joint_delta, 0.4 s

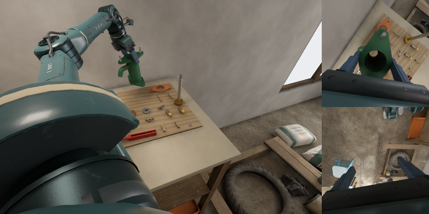R joints -4 119 20 109 122 -93 26, 358 -380 371, 0 0 -100, 0 100 0, 110. L joints 84 85 -72 47 -88 80 -32, 392 750 246, 37 5 -93, 13 -99 0, 76. Torso joints 421. Base. Head 54 40. Camera 80 71 558, 44 62 -65, 81 -58 0

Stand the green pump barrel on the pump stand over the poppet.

R504495497501497498499500 L505509504517495506509488 B500500501 E500500
